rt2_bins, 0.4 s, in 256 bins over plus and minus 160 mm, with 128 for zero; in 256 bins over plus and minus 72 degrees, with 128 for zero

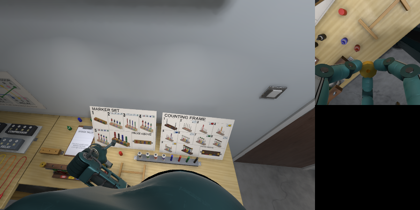R 158 357 1002, -2 -2 -100, -81 -58 3, 21, tips 0 -19 151, 18 10 152, -16 9 151. Base. Head 25 52. Camera 98 32 1726, 56 26 -79, 42 -91 0

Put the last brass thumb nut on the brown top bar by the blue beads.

0 91 199 145 129 126 177 244 128 128 128 128 128 127 128 128 128 128 128 128 128 128
